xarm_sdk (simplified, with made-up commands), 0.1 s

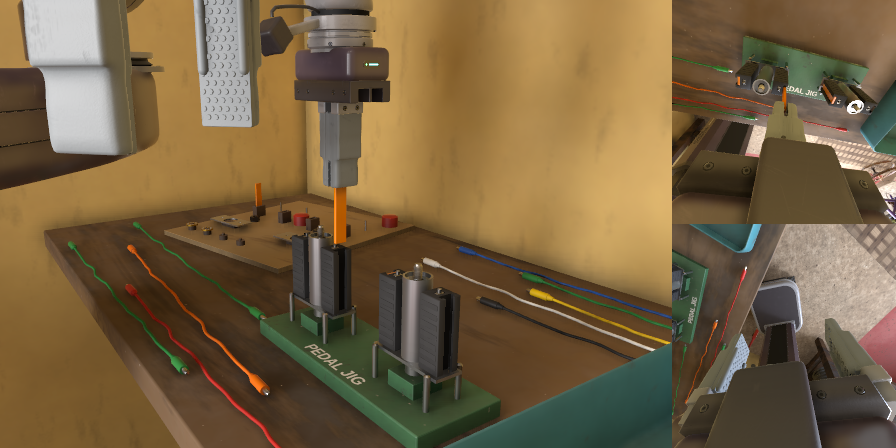R 331 -113 288, 0 0 -100, 0 -100 0, 94. L 301 236 200, -1 -1 -100, 79 -61 0, 3. Base. Camera 470 -338 304, -28 93 -25, 96 29 -1
right.set_servo_cartesian([330.9, -113.3, 288.0, 179.9, 0.1, 0.0])
right.set_gripper_position(850)
left.set_servo_cartesian([301.4, 236.1, 200.1, 179.9, 0.6, 52.7])
left.set_gripper_position(25)
base.move(0.0, 0.0, 0.0)

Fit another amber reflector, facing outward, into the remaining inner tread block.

right.set_servo_cartesian([330.9, -113.4, 288.0, 180.0, 0.1, 0.0])
left.set_servo_cartesian([301.2, 236.6, 196.4, 179.9, 0.6, 53.2])
left.set_gripper_position(0)
base.move(0.0, -0.1, 0.0)
